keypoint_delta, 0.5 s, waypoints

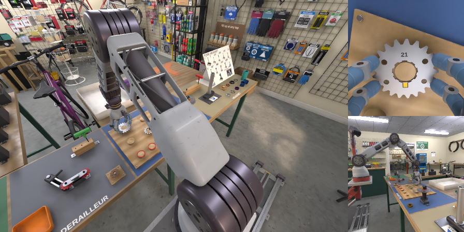R -312 600 580, 1 100 0, 44 0 90, 63, tips 18 -40 146, 18 40 147, -18 40 147, -18 -43 147. Base. Camera 631, 0 67 75, 100 0 0

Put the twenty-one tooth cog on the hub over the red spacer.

R530450510506500513494500487t500512499i500479496m500479496r500522497 B500500500
